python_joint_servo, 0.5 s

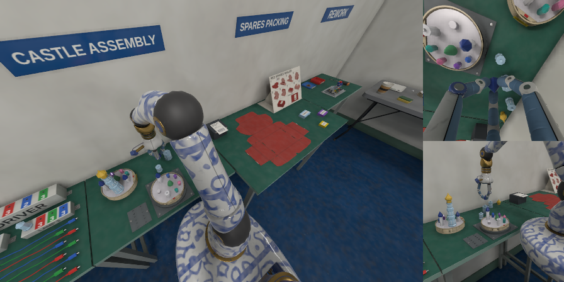R joints -10 24 1 101 -1 52 21, 526 83 160, 6 1 -100, 98 -18 6, 17, tips 0 -15 147, 14 8 147, -15 9 146. Torso joints 515. Base. Camera 6 106 739, 56 -39 -73, -57 -82 0
arm.servo_j([-0.170, 0.426, 0.009, 1.756, -0.010, 0.902, 0.362])
arm.gripper.move(0.017)
arm.move_thumb(0.000, -0.015, 0.147)
arm.move_index(0.014, 0.008, 0.147)
arm.move_middle(-0.015, 0.009, 0.146)
torso.move(0.515)
base.move(0.000, 0.000, 0.000)

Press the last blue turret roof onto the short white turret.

arm.servo_j([-0.277, 0.176, 0.051, 2.156, -0.011, 0.799, 0.512])
arm.gripper.move(0.002)
arm.move_thumb(0.000, -0.010, 0.144)
arm.move_index(0.007, 0.004, 0.143)
arm.move_middle(-0.008, 0.005, 0.143)
